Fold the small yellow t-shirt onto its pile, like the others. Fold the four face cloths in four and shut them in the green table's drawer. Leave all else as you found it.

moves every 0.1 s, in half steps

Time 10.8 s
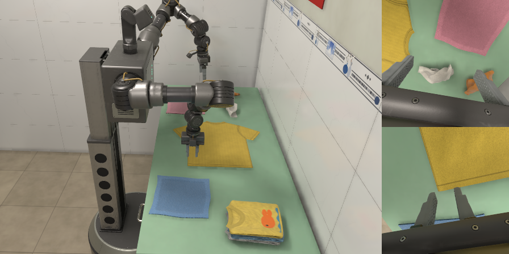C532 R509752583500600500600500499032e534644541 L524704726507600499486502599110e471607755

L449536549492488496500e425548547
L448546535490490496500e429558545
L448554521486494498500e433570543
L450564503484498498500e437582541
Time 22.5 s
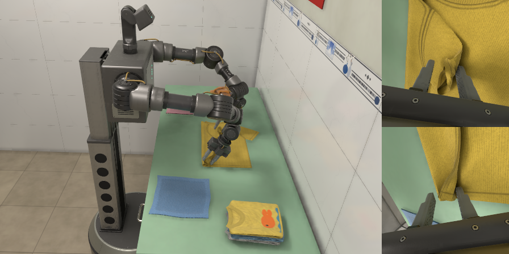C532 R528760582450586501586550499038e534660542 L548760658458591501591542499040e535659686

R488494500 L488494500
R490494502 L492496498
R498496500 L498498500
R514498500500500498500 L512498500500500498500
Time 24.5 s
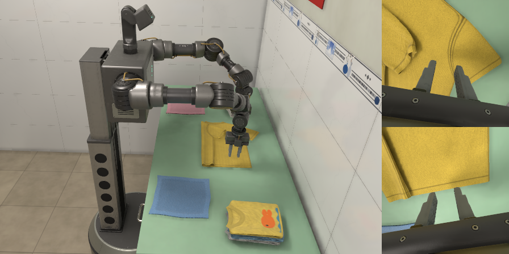C532 R562750582495600500600505499032e535646541 L577750658497600500600503499034e535650690

R516492500 L512492500
hold
hold
R500500500
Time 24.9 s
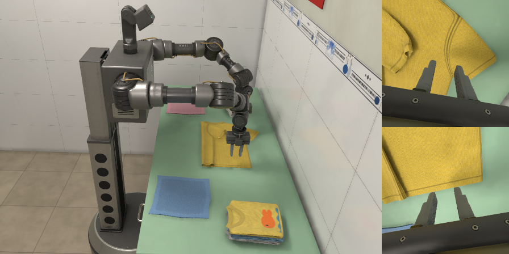C532 R564749582500600500600500499032e535645540 L578749658500600500600500499034e535649691

hold
hold
B504500500
B516500500
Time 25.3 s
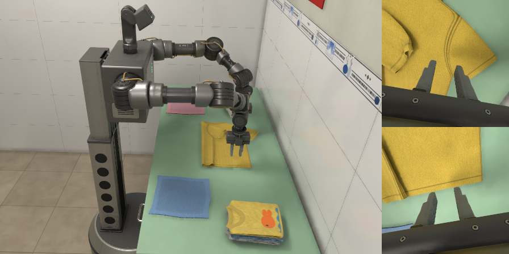C532 R564748582500600500600500499032e535645540 L579748658500600500600500499034e536649691

B530500501
B538500505
B535501508
R502502502500500500500 B522501507
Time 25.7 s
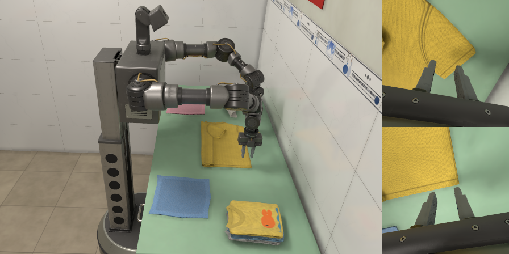C532 R580750581499600500600501499032e548645539 L595750657499600500600501499034e549649689

hold
hold
hold
hold
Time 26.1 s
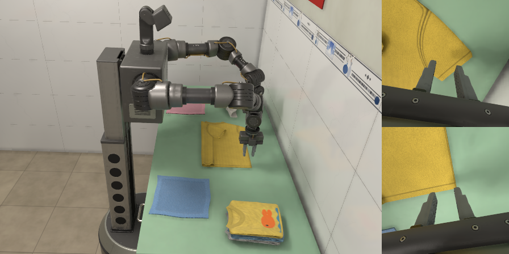C532 R579748583500600500600500500032e550644539 L593748659500600500600500500034e550648693

hold
hold
hold
hold
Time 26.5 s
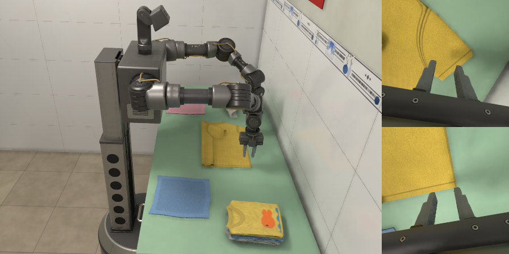C532 R580750582499600500600501499032e550645540 L595750658499600500600501499034e551649690

hold
hold
hold
R506518500 L516518498 B500500500
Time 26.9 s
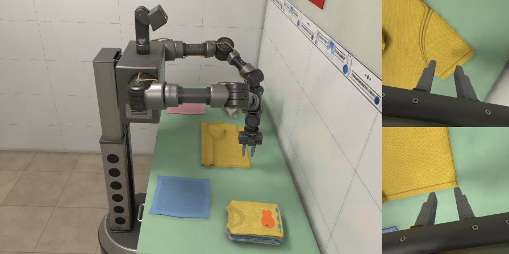C532 R579749582500600500600500499032e550645540 L593749658500600500600500499034e551649690

R508534500500500500497 L526534498500500500497
R506542500 L530542496
R506540498500500500496 L530542496
R506540498 L532540496
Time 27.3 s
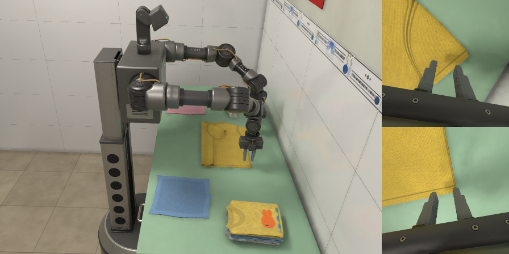C532 R581755582500600500600500499028e550650541 L599755657500600500600500499031e551655684

R506540498 L530540498
R504532500 L520532498e498544466
R502522502 L510524498
R500516502 L500516500
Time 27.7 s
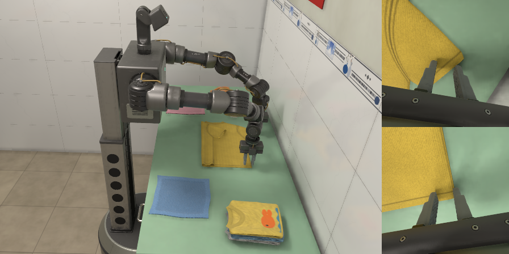C532 R582762582499600500600501499028e550655543 L603762657500600500600500499031e551663677

R500514500 L498514500
R500514498 L500514500
R500514498 L500514500
R500510500 L500510500
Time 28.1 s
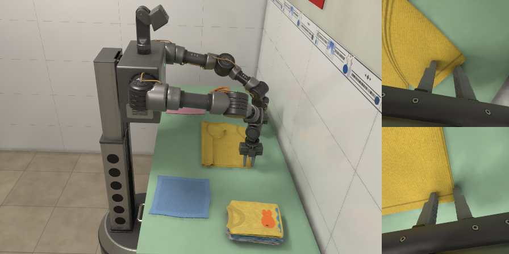C532 R582765582500600500600500499028e550657544 L603765657500600500600500499031e550666676

R500506500500500500495 L500504500500500500493
R498506500 L498506500
R494506500500500500490 L494506500500500500490
R494506500 L492504500500500500493
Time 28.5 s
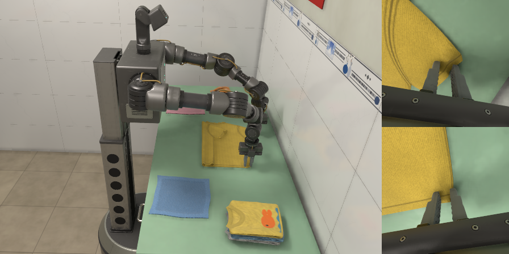C532 R581765582500600500600500499018e550657544 L602765657501600500600499499018e550666676

R492506500500500500493 L492504502500500502490
R492506500 L492506500
R492506498500500500496 L492506500500500502497
R492506498 L490504500
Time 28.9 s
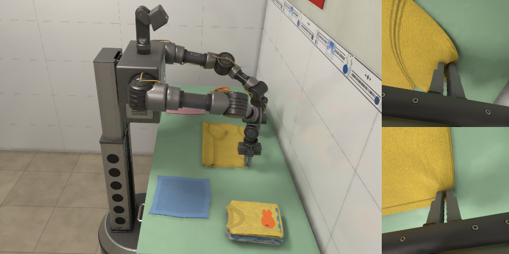C532 R580764582500600500600500499006e550657543 L601765657500600500600500499007e551665678

R492506498500500500495 L490506500500500500495
R492506500 L490506500
R492506500 L490504500
hold
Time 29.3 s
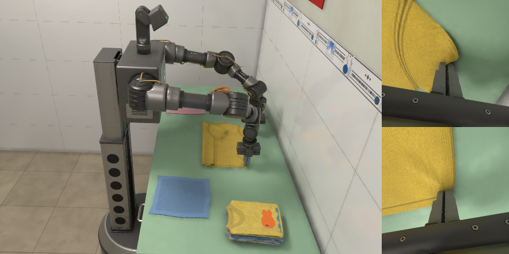C532 R579764582500600500600500499002e550657542 L599765657501600500600499499002e551664680

hold
hold
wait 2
R496496498500500496500 L490484500500500498500
R492488498500500492500 L480464500500500494500
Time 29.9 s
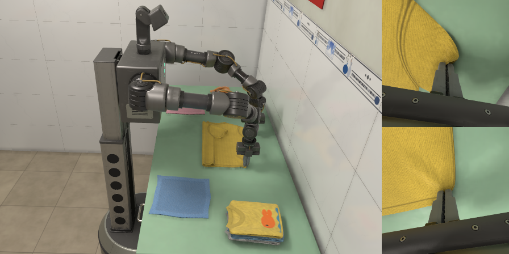C532 R578764582502600500600498499002e550657542 L598763657501600500600499499002e551664682

R490482500500500490500 L474446500500500492500
R490478502500500488500 L468444500500500490500
R488480500500500488500 L466446500500500490500
R488482498500500488500e500494480 L464452500500500492500
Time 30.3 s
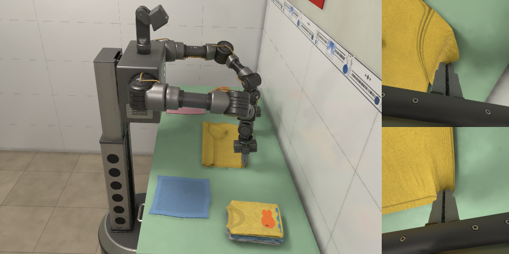C532 R576761582509600500600491499002e550653538 L592753657508600500600492499002e550655694

R488484500500500490500e498500476 L462456500498500492500e491458546
R488484500500500490500e498502478 L460460500500500492500e490464540
R486488500500500488500 L454464501500500492500e488472536
R486488500500500488500 L456470501500500492500e490476530
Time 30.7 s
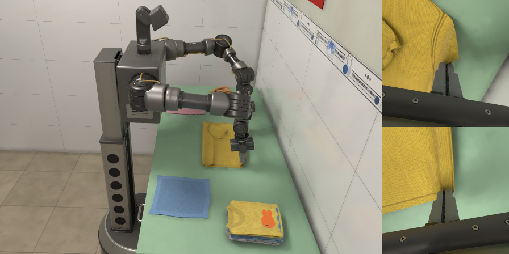C532 R574758582517599500599483499002e550653535 L584745657514599500599486499002e548648702

L470480500e492486524
Le496494510
L498500500500500500500
hold
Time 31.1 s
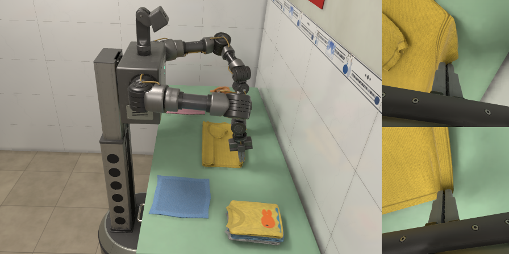C532 R573757582518598500598482499002e550653534 L582744657516599500599484499002e547646705

R500498500
hold
hold
hold
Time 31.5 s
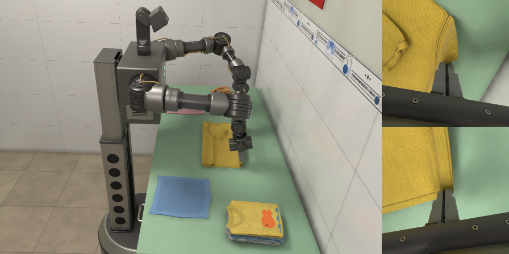C532 R573757582518598500598482499002e550653534 L582744657516599500599484499002e547646705

hold
R494498500500500496500 L482492500500500496500
R488494500500500492500 L462484500500500492500
R484492500500500488500 L448482501500500490500
